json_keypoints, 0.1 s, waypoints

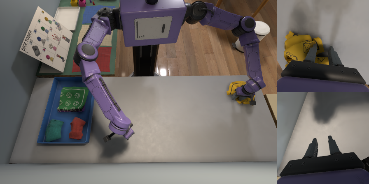R 645 -192 938, 2 6 -100, -76 -65 -5, 37. L 458 580 799, 2 8 -100, -25 -96 -9, 40. Base. Camera 783 -132 1757, -42 3 -91, 9 100 -1
{"right": {"points": [642.7, -199.3, 1057.9, 666.4, -174.0, 939.6, 623.1, -210.7, 936.7]}, "left": {"points": [454.9, 570.2, 918.7, 450.1, 551.5, 796.6, 465.2, 609.1, 801.8]}, "base": [0.0, 0.0, 0.000]}

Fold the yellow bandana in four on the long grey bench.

{"right": {"points": [641.8, -198.6, 1056.9, 665.8, -173.2, 938.7, 622.6, -209.9, 935.7]}, "left": {"points": [452.7, 570.5, 914.7, 447.6, 551.8, 792.6, 463.7, 609.1, 797.8]}, "base": [-0.2, 0.0, 0.000]}
